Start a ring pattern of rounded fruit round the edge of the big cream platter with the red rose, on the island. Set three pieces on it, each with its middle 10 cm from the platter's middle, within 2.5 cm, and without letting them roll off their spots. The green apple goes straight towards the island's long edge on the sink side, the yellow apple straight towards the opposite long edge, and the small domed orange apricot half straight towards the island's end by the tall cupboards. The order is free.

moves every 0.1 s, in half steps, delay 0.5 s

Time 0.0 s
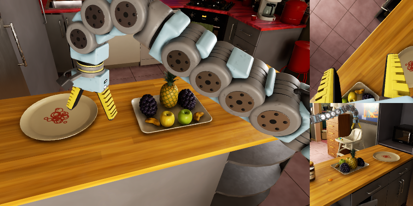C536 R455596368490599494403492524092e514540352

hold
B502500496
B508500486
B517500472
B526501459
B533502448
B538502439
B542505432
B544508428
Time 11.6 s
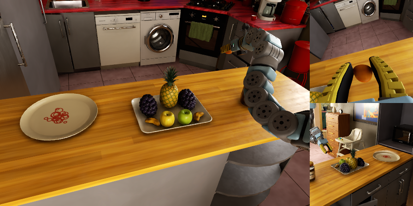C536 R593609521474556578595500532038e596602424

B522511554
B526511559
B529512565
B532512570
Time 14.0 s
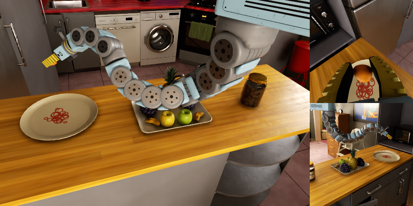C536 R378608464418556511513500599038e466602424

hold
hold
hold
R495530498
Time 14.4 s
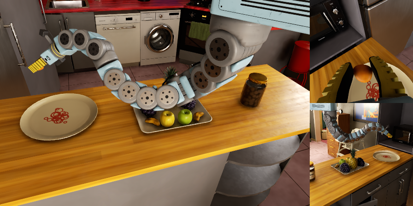C536 R371609455418556505506500600038e463602421

R488562495500498500500
R485584493
R482594492500498500500
R481598490
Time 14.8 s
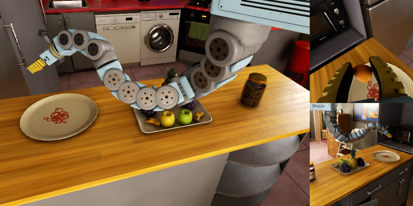C536 R372609455418556505506500600038e463602421

R482596492501498502500
R482596492
R481594494500498500500
R480592493
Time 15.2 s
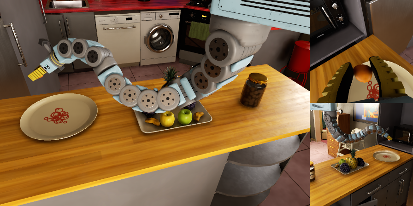C536 R368623454418557504505500600038e465612421

R481586494500498500500
R481582494
R480574497499498503500
R481566499
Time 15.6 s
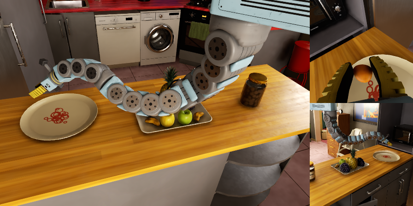C536 R364644452418557503504500600038e466622424

R484560500
R491550500
R497534499
R500520500
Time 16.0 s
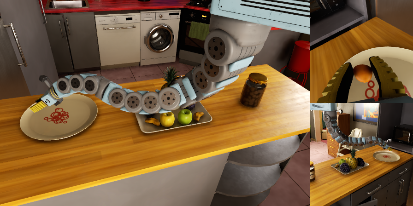C536 R359663451418557502503500600038e466628430

hold
hold
R501500502500500500524
hold
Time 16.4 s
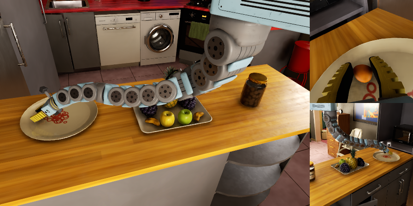C536 R356675451417556502502500600038e465629436

hold
hold
R502496499
R508472498
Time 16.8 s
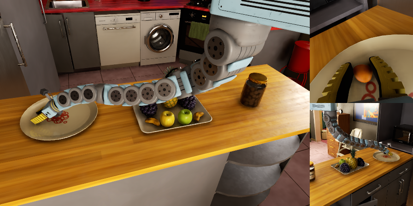C536 R357676451417556502502500600038e465629436

R515448499
R522434499
R529430498502500499527e513486457
R541438496501498497500e514482456
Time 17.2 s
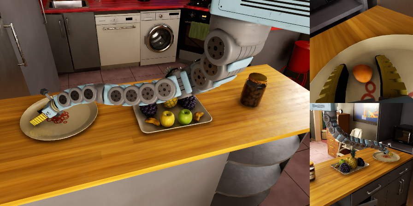C536 R357676451417556502502500600060e465629436

R550446495e518486449
R559458491500496500500
R570478487499494498500
R576482486501492497500
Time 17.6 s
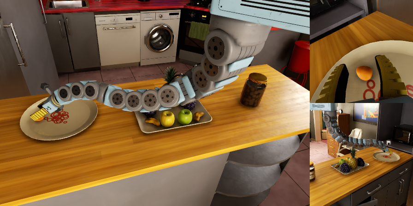C536 R361664451417556502502500600060e468628427

R583486484501492497500
R587486484501492497500
R586488483500492496500
R581486485498492496500e531504474
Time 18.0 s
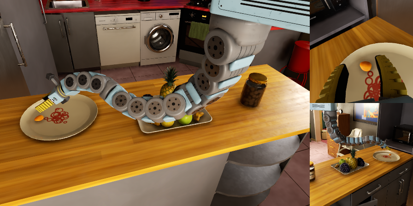C536 R373654449418557500499500600060e473627415

R569490485499492498500e526508486
R551492488501494497500e518504490
R521494493
R504496500
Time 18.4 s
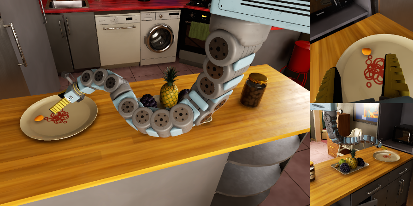C536 R392650446418557495494499600088e480627405

hold
hold
B499501499
B496503494
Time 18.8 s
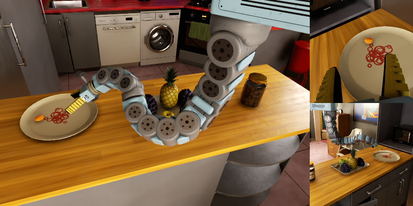C536 R406648444419559492490500600088e485628402

B489507486
B482512477
B476517468
B469520460
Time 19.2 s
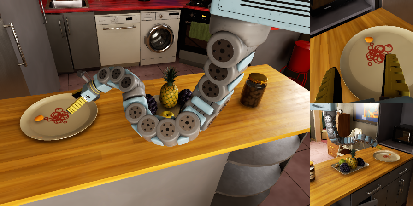C536 R406648444420559492490500599088e485628402

B462523453
B456525447
B450526441
B445526437
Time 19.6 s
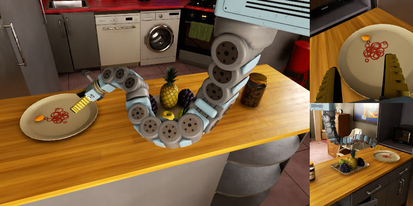C536 R413648447419559497496500600088e489628400

B440524434
B437521432
B435519431
B434516431
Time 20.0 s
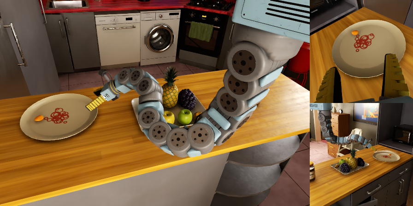C536 R434648452420559510512500599088e502628393

B435512432
B437508434
B440504438
B445501443
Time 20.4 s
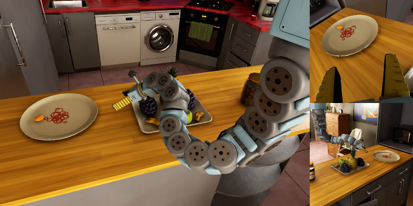C536 R468648453424559526533500594088e522628382

B452498449
B458497455
B465497462
B473496471
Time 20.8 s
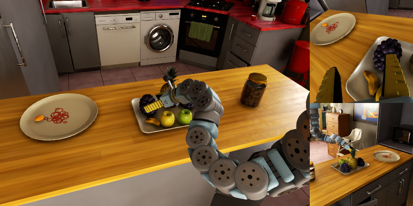C536 R506648449431559541551500586088e544628369

B482496479
B490498488
hold
hold
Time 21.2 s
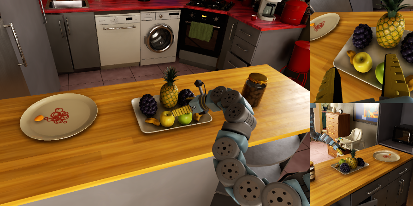C536 R534648443437559551563500578088e561628358

hold
hold
hold
R500514525500492500493
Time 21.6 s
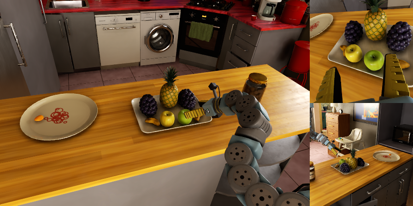C536 R543648441439559554566500575088e566628355

R500528551500484500500
R501538564500482500500
R494548556500484500500e556526563
R488558540
R486560525501496502500
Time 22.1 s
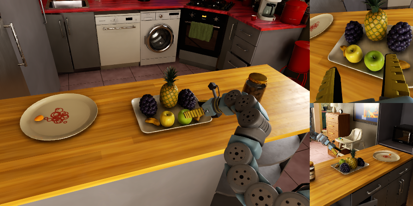C536 R543648442439559553566500576088e567628357

R482554514
R487546511
R490534508
R493528504
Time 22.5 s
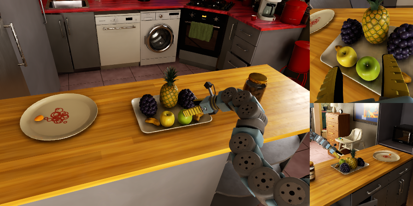C536 R541658455433559545556500583081e577633370

R497516503
hold
hold
R498500500499500498477
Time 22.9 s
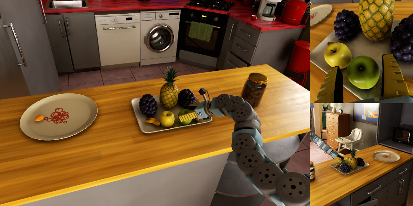C536 R538669458432559544555500584081e580637372

hold
R500500500500500500500
hold
hold
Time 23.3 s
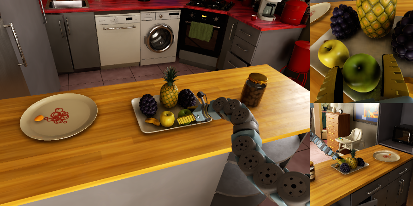C536 R537672458432558545555500583081e580638372

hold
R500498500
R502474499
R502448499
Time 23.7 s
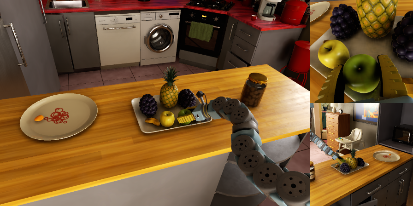C536 R537672458433559545555500583067e580638372

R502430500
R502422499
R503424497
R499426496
